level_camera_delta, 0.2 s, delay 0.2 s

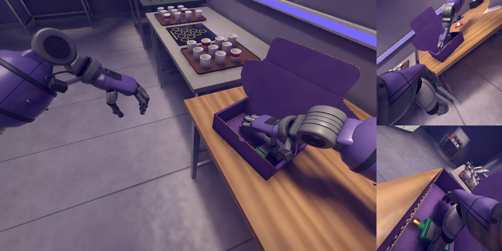R 235 452 316, 15 98 9, -53 0 85, 96, tips 16 -37 106, 21 121 115, 4 121 115, -13 122 112. L -173 346 354, -1 100 0, -96 -1 -29, 47, tips 15 -15 124, 21 -78 126, 4 -78 125, -13 -79 121. Base. Head 0 49. Camera 472, 0 76 65, 100 0 0

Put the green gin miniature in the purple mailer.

R501441497500498501500t498504504i500500500m500500500r500500500 L500500500500500500499t500500500i500500500m500500500r500500500 B500500500 E500500
